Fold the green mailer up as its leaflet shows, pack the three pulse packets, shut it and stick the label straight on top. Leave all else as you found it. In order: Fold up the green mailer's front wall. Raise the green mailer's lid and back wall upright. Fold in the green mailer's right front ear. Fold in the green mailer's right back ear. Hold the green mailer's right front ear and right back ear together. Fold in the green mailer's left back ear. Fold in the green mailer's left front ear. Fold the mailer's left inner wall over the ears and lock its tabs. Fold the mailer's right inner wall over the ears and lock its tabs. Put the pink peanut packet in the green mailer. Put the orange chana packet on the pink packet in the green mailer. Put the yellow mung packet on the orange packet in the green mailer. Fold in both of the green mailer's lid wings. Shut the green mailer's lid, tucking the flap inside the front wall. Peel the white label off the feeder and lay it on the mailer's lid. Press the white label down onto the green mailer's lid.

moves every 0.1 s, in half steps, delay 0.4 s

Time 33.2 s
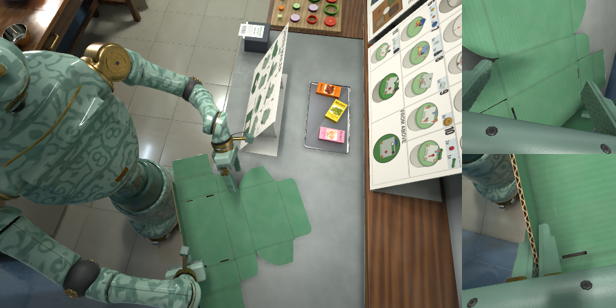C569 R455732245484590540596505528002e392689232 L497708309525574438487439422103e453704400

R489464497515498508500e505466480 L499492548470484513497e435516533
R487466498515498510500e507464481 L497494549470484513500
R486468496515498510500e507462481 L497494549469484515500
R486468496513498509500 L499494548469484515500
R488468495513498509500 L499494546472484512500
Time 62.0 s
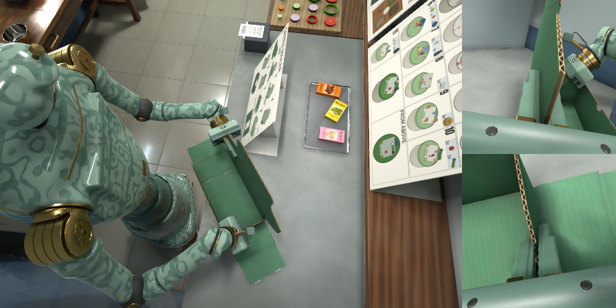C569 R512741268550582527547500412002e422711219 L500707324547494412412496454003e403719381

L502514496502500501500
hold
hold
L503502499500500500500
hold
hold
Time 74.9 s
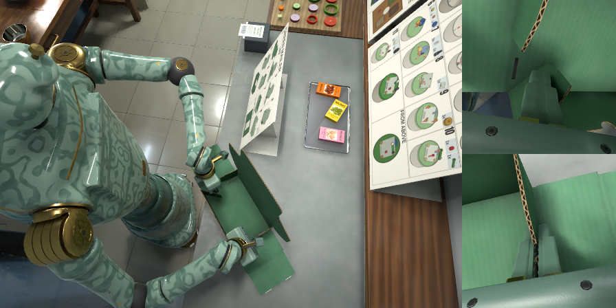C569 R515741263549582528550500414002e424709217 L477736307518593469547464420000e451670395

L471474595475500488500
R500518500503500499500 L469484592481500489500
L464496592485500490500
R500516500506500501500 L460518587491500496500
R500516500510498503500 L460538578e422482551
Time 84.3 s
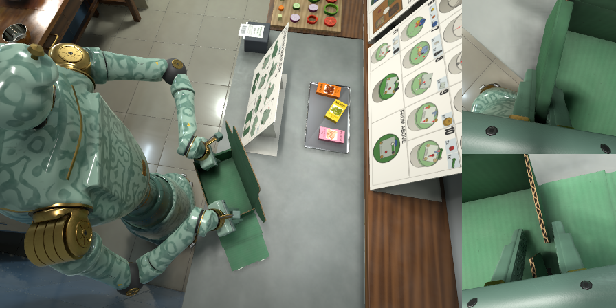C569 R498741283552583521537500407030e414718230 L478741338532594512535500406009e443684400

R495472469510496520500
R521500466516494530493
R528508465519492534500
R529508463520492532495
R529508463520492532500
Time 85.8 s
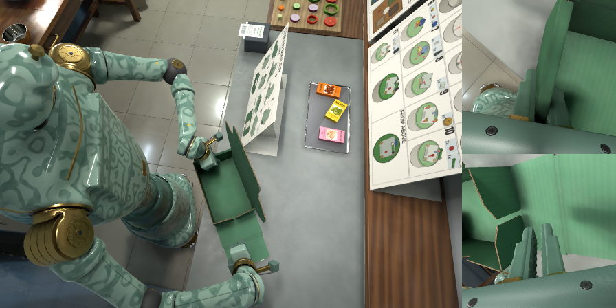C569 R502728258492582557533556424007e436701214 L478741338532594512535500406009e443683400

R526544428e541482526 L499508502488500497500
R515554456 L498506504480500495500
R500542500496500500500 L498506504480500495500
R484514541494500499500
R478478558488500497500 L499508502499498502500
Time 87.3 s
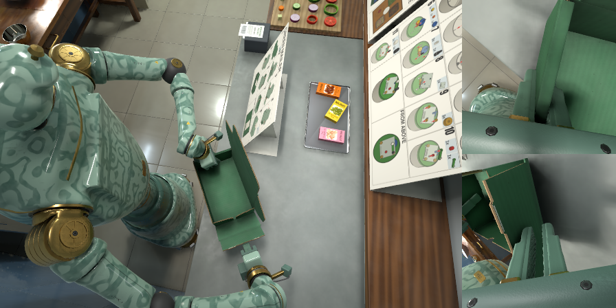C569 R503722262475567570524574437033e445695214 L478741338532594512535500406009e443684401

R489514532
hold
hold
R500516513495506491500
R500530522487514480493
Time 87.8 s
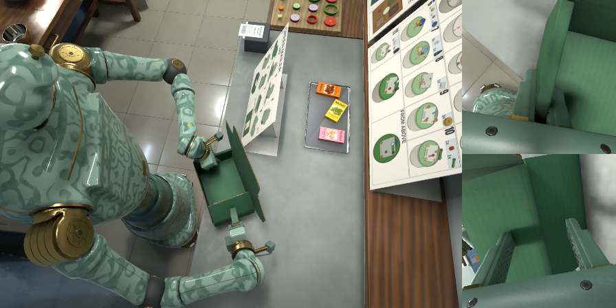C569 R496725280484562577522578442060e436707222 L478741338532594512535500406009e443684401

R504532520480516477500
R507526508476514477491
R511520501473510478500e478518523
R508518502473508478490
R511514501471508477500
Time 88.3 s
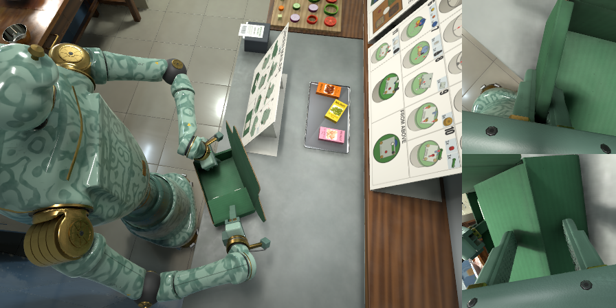C569 R496729284497568573525571434053e430712226 L478741338532594512535500406009e443684400

R509512500473508478490 L499508497
R512512499472506480500
R511508501472504480492e492510521
R512508499470502479500e494508522
R511506501469502482500e500506518
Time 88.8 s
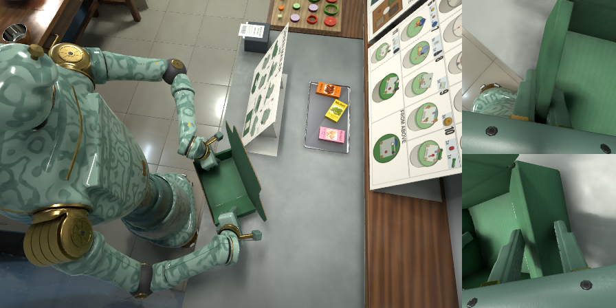C569 R498733283518582553531547417027e425715230 L478741338532594513536501407009e443684400

R511508501468500484500e506504516
R512512499467500486504
R510518498466500488500
R508526497466500488507
R509536491468500489500
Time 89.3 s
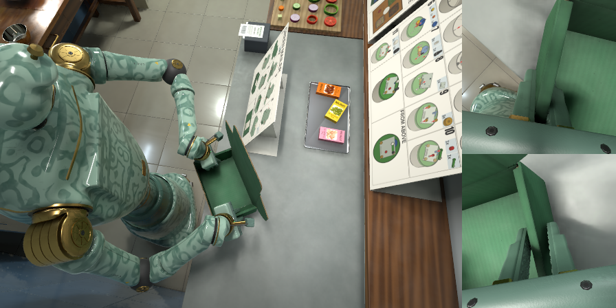C569 R500733283534589529535516408020e425717235 L478741338532594513537500407009e443684400

R510542485470500488500
R510538480479500492500
R509532478487500498477
hold
hold
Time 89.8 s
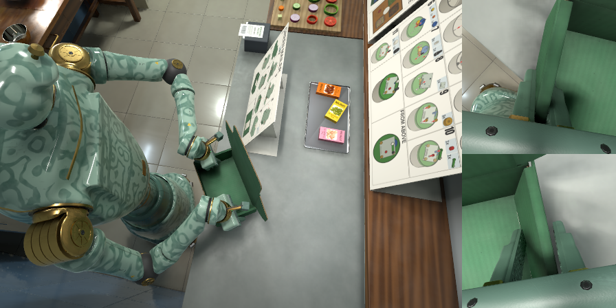C569 R501738284545589505535488407034e426717237 L478741338532594512536500407009e443684400

hold
hold
R504528493
R504534493490504502509
R504538493
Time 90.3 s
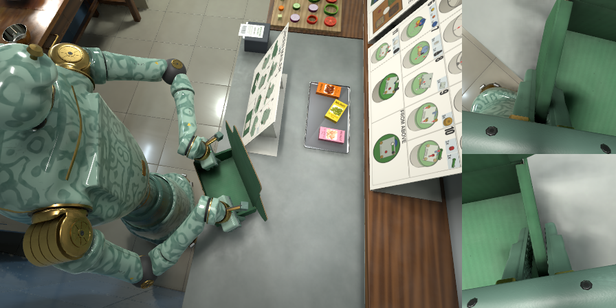C569 R502739282546589504536486408016e425717236 L478741338532594512536500407009e443684400

R504536493491502500509
R503526495494502499509
hold
R502516496496502500509
hold
R504514497496502498500
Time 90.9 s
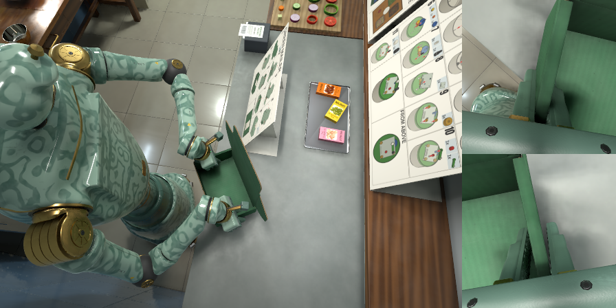C569 R502742281545589502536485408020e425717236 L478741338532594512536500407009e443684400

hold
hold
R493496479496514498500 L511502487499512502500
R482482460496524498500 L526498475500524500500
R474480452496530498500 L535498466500532500500
R468490451498532499500 L533498465502534501500
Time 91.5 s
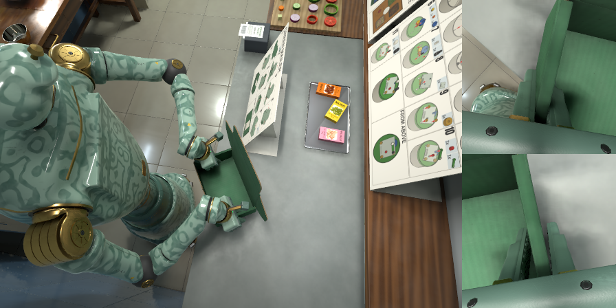C569 R502743281544590502535484408020e425717236 L478741338532594512536500407009e443684400

R467498453498534499500 L534498463502532501500
R468500451498534499500 L537500460503532499500
R467504453497534501500 L538504458503532499500
R467506457497532501500 L534508461503530499500
R479506474497520501500 L519508476503518499500
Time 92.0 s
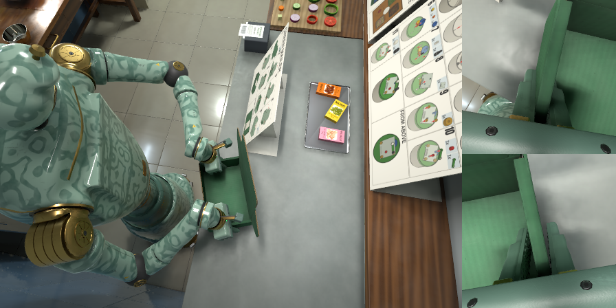C569 R495740269544589489511483402019e417719237 L487741330533594503511499401009e445683396

L507508490502508501500
R500500496499502502500
R501500498
hold
hold
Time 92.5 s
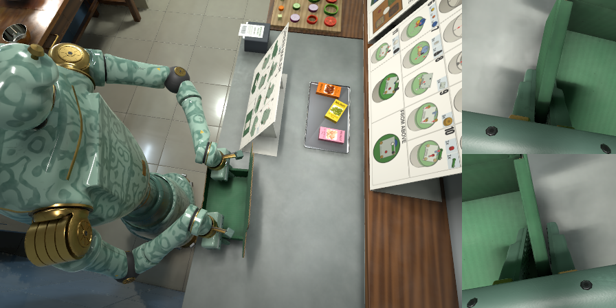C569 R489741261541589480490483402020e409721239 L493741323534594497490500400009e447682390

hold
R501502498
hold
L500508500500500500500
hold
hold
L500500500
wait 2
R498500499
hold
R498500499498500499518 L500500500500500500529
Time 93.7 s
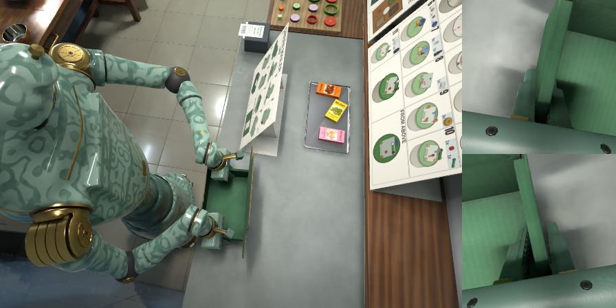C569 R490741261540589481490483402019e409721239 L494741322534594497490500400009e447682390

hold
hold
hold
L499488502
L499450502
L499416502
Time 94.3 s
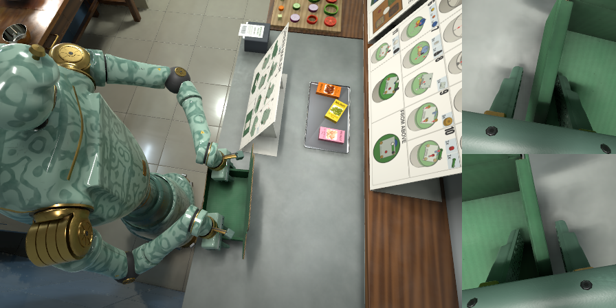C569 R489742261541589480490483402037e409721238 L494741322534594496490500401038e447682390

L498400504
L497402514502500501504
L495412538
L493426559501500503510
L490438580
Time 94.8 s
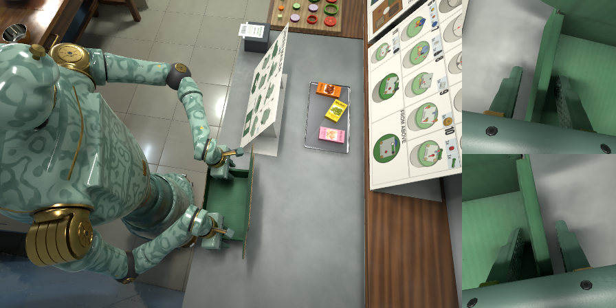C569 R489742261541589480490482402037e409721239 L494729323534594496490500401038e450675393

L488444592500500500505
L487448596
L488448594502500501505
L489448595
L489446595501500503505
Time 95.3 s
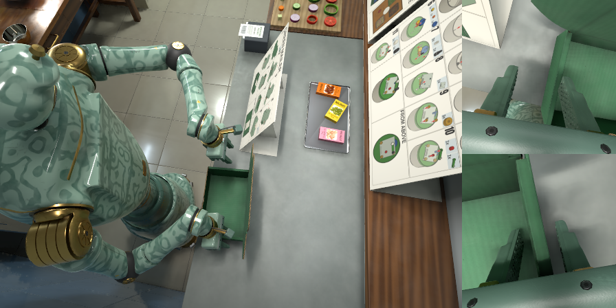C569 R489742261541589480490483402037e409721238 L492709337534594496490500401053e448663408

L487448596
L487448596500500500506
L488448597
L489448595502498501505e441478552
L488448594e443480544
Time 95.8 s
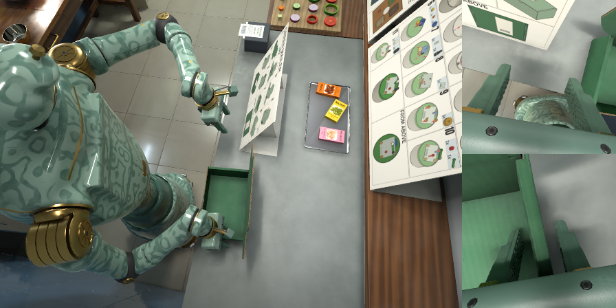C569 R489742261541589480490483402037e409721238 L489695361534594496489500401063e436654428

L488454583
L493472550
hold
R501500498
hold
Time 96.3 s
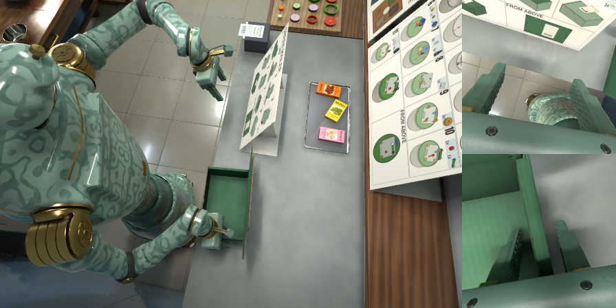C569 R489742261541589480490483402037e409721238 L486682386534594497490500401074e421648442

hold
hold
L497498501
R497498501 L496498503
hold
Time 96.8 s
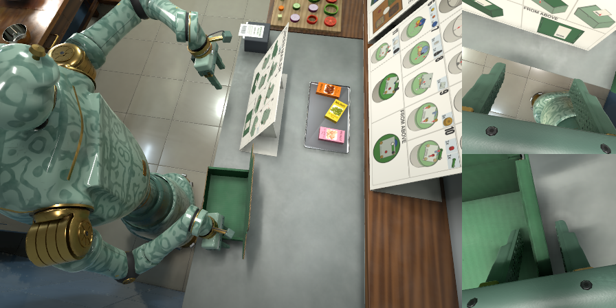C569 R490742261541589480490482402037e409721238 L485680390534594497490500400074e420648442

hold
hold
hold
R500494500 L500494500
R500480500e501484503 L498480499e496470500
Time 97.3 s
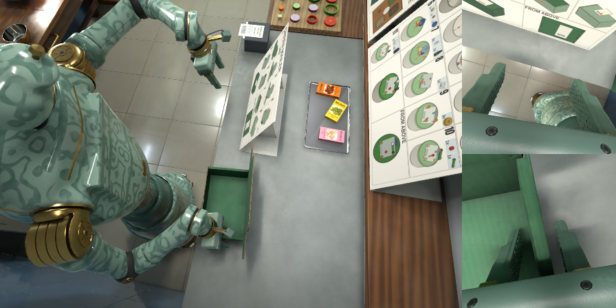C569 R489741261541589480490482402037e409721239 L485679390534594497490500400074e419648443

R500464500e501466503 L498464499e491446500
R498450499e500456504 L498448499e489436499
R498448499e500458509 L496446498e493440496
R500450500e501458507 L498450499e493444496
R500458500e500458500 L500460500e493452496
R500460500e501458498 L500462500e495454497
R500460500e501458498 L500458500e495454497
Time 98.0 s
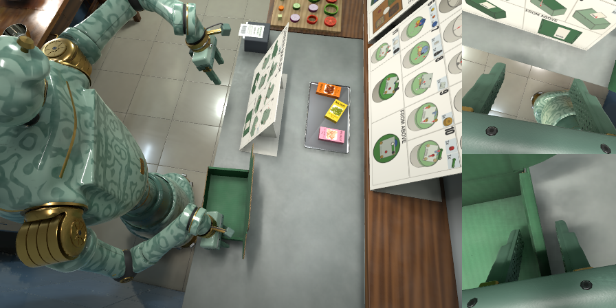C569 R489733261541589480490482402037e409713240 L485671390534594497490500400074e418635442

R498462499e500458500 L500458500e495454497
R498466499e498458495 L500466500e495456497
R500480500e498462490 L500480500e494466499
R500492500e499478493 L500492500
Re501496498
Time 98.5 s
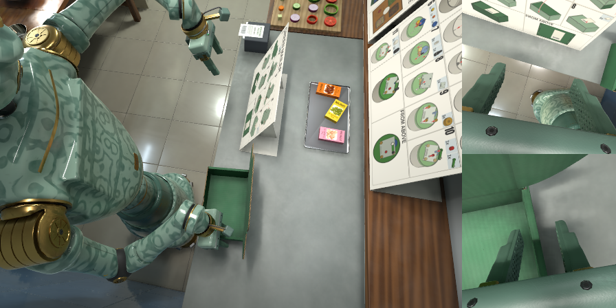C569 R489722261541589480490482402037e409702240 L485659390534594497490500400074e416623441

hold
hold
hold
B500501499
B500504493
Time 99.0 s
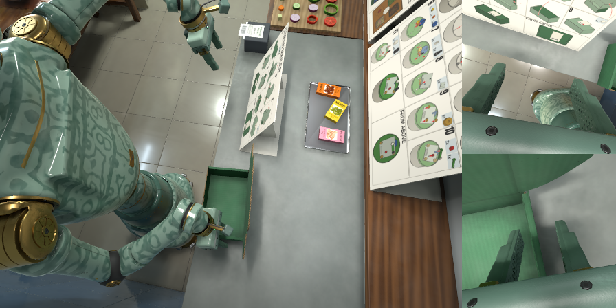C569 R489718261541589480490482402037e409697239 L485656390534594497490500400074e416618441

B499508485
B498512477
B498517470
B498522462
B498526454
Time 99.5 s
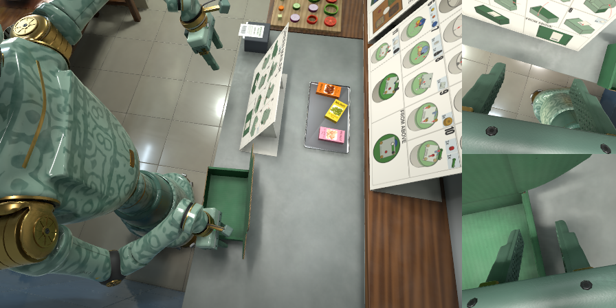C569 R488718260540589479489482402037e407697240 L486656390534594497489501401074e418618442

B498529447
B497533440
B497537434
B497539430
B497542425
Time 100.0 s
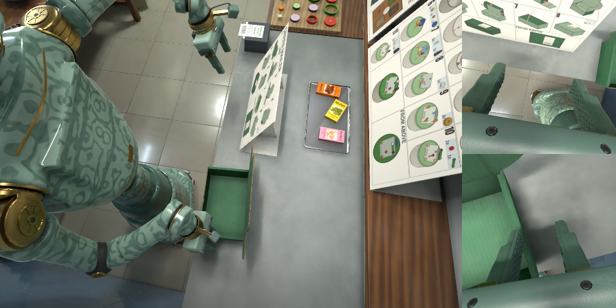C569 R477718257537589474476482405037e393697248 L492656385533594492476500403074e434618446

B498544422
B498546418
B497547417
L500500500 B497548416
B498548415
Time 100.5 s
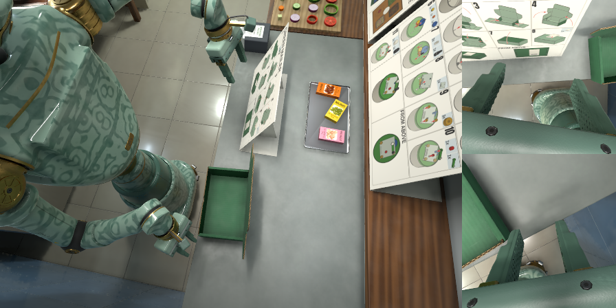C569 R456718253530589466452483414037e371697267 L503656374530594484452501412074e463618448

B498548414
B497547416
B497546418
B497545420
B498542425
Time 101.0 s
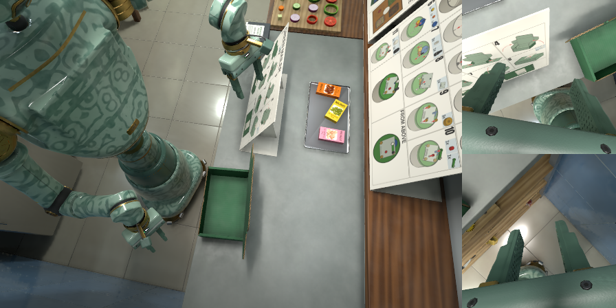C569 R430718257518589458428483433037e353697297 L511656358524594476427500431074e496618440

B498539430
B497537435
B497534440
B498529447
B498526453
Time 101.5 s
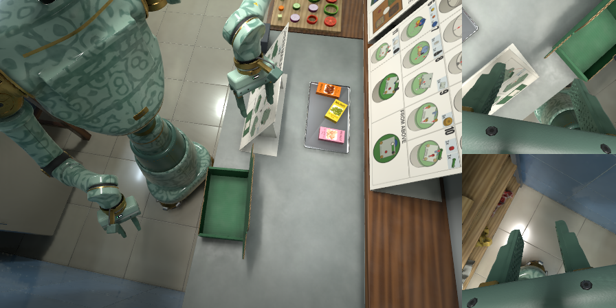C569 R407718268505589455412482456037e345697327 L515656341516594470411500455074e523618424

B498523460
B498518468
B499513477
B499508485
B499504493
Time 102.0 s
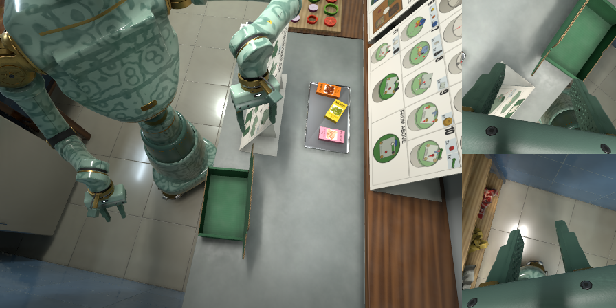C569 R394718279496589455405482475037e345697348 L514656328509594467403500474074e538618410

hold
hold
hold
hold
Le502494504
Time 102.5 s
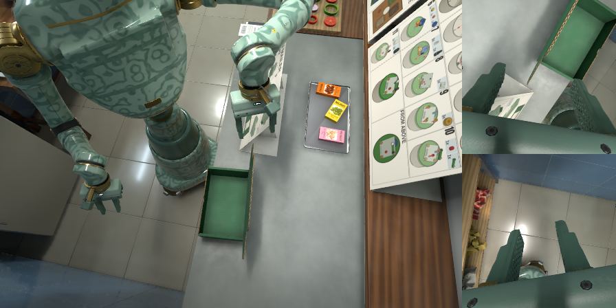C569 R390718283493589455403482481037e346697353 L513656324507594467402500480074e541618406

Le500472506
Re499498499 Le497454509
Le496446510
Le493446507
Le490442507
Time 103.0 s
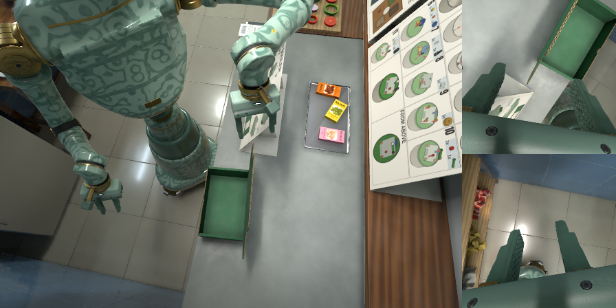C569 R391718283493589455403482481037e346698353 L513656325507594467402500480074e541616406

Le489446506
Le486446503
Le482442502
Le479442502
Le483458501
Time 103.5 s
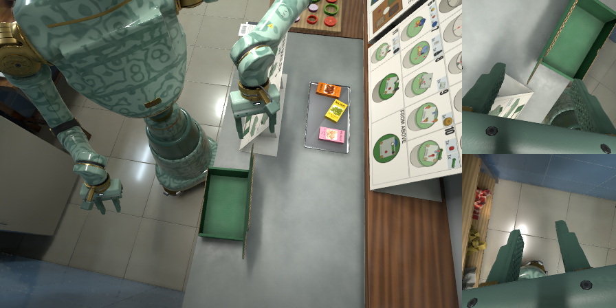C569 R390718283493589455403482481037e346697353 L513656324507594467402500480074e540605408

L500498503
hold
hold
L500500500
L504500501
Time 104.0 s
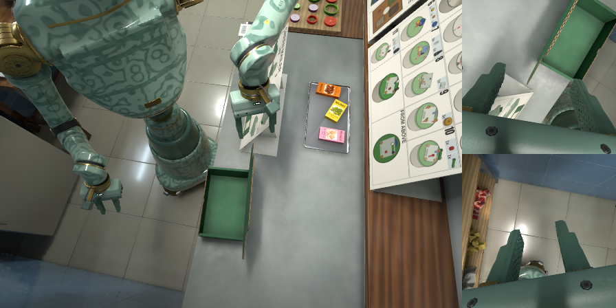C569 R390718283493589455403482481037e346697353 L513656324507594466402500480074e535590409

L537506507500488500500
L577514517501476501500e518530528
L601518523501470501500e521540533
L606518525501468499500
L601520523501468499500
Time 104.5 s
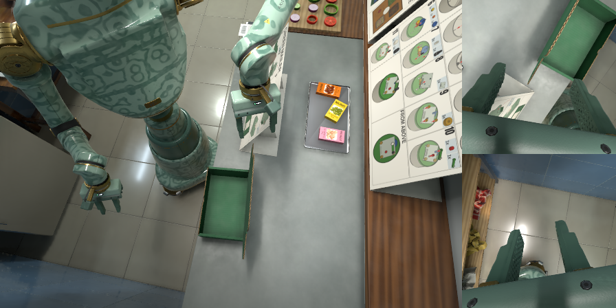C569 R390718283493589455403483481037e346697353 L516657325508594467403500477074e536591410

L596522523500468500500e514536526
L587530529500468500500
L581538537501466499500
L568544541501464499500
L558550543500464500500e508536527
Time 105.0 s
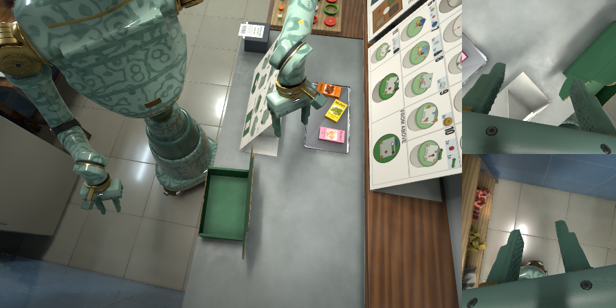C569 R390718283493589455403483481037e346697353 L542662331516594471413500451074e541600418

L555558546500464500500
L554562548499464499500
L551564545499464499500
L550570546500464500500e506538514
L547576544500466500500e504536507
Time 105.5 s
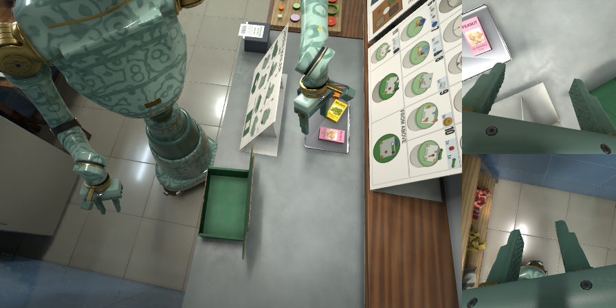C569 R390718283493589455403482481037e346698353 L560675342524595479433500426074e543609425

L547582544501464499500
L541586541500468497500
L533588538499470499500
L524592536500472500500e500540489
L518594533500476500500
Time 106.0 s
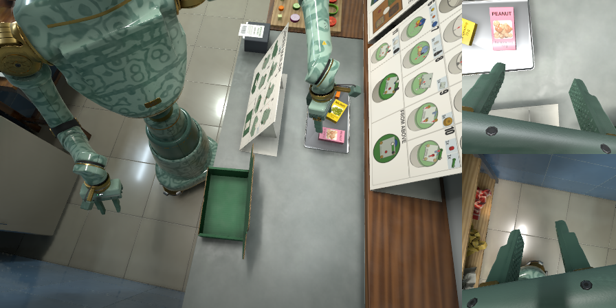C569 R390718283493589455403482481037e346697353 L574695354529595488461500408074e544617427

L514598529499486499500
L512594525499494499500
L506562517
hold
L499500499
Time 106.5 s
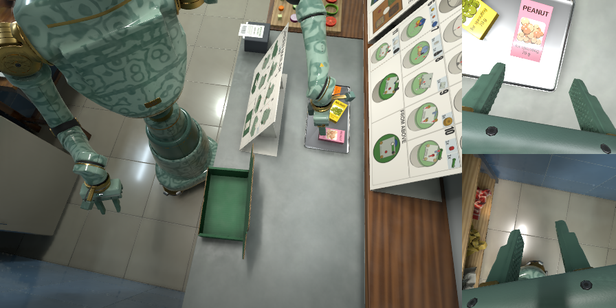C569 R391718283493589455403482481037e346697353 L581720363532595495483501401074e544628423

hold
L501502499
L524518498500504500500
L549536494500506500500
L556548495500506500500
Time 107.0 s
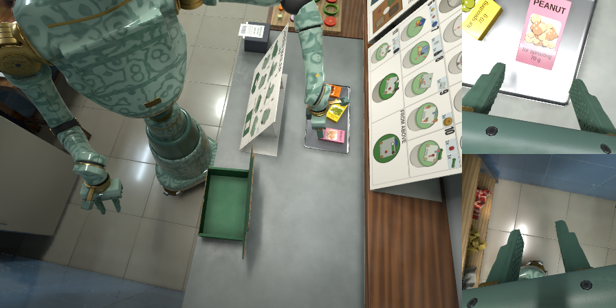C569 R390718283493589455403482481037e346697353 L582728366532594495484501401074e543631421

L548550495500506500500
L528548499
L510544501
L501528501
L500512500
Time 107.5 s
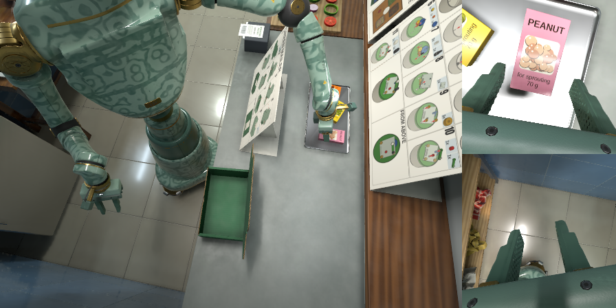C569 R391718283493589455403482481037e346697353 L592737364532595494480501402074e541640413

hold
hold
hold
L500498500500500500473
hold
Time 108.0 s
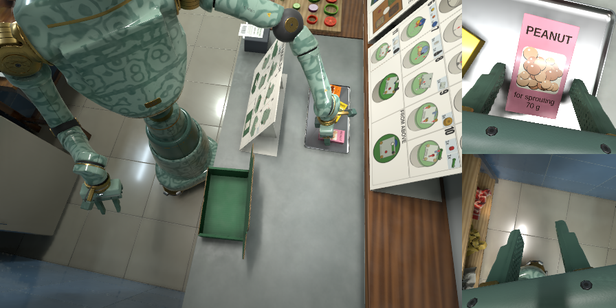C569 R391718283493589455403482481037e346697353 L593744364532595494479501402074e538645409

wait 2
L499494501
L490458502e516458523
L482422505e526430546
L482434505e518446539
Le505478515
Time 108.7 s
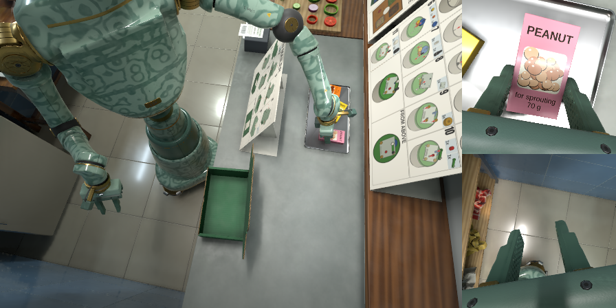C569 R390718283493589455403482481037e346697353 L593743364532595494479501402055e538645409

L497496500
hold
L497494500
L477464498
L456428494
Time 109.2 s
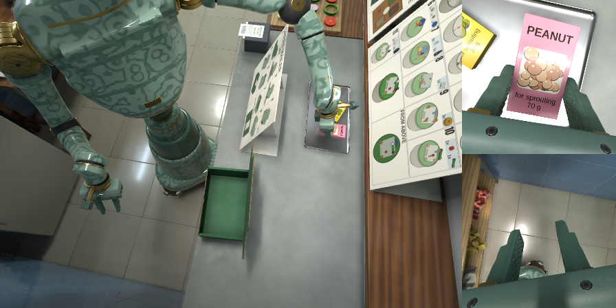C569 R390718283493589455403482481037e346697353 L590732365532595494479501402055e542635416

L449406488500504500500
L457402482499510501500
L467400474500518500500
L472400468501522501500
L467402462501528501500e500466511
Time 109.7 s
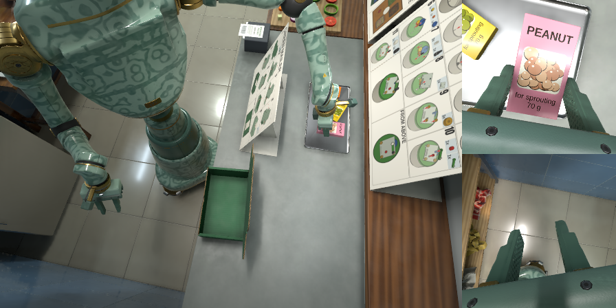C569 R391718283493589455403482481037e346697353 L585722364532594494479501402055e544628423

L459404459500534500500
L450408456500536500500
L445412457500536500500
L440418453500536500500
L442424451501538501500
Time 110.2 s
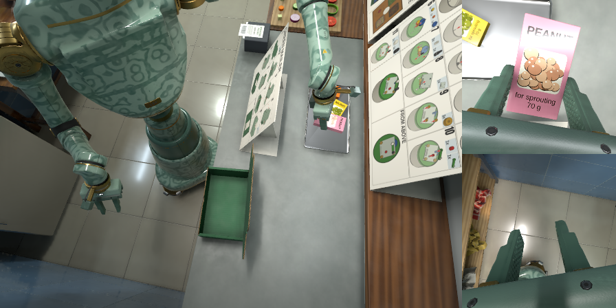C569 R391718283493589455403482481037e346697353 L576697356530595487460500408055e544619430

L442428448501538501500
L442432448500538500500
L436440451500538500500e496470469
L429448453500538500500
L415460456500536500500
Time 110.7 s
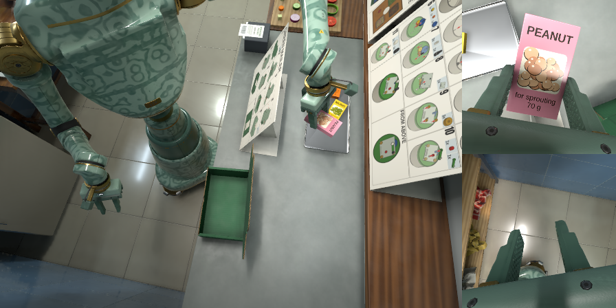C569 R390718283493589455403482481037e346697353 L563677346525595479435500424055e543615428

L405472461500536500500
L400478461500534500500
L395482463500534503500
L395490463499532501500
L397498464499532501500e484484444
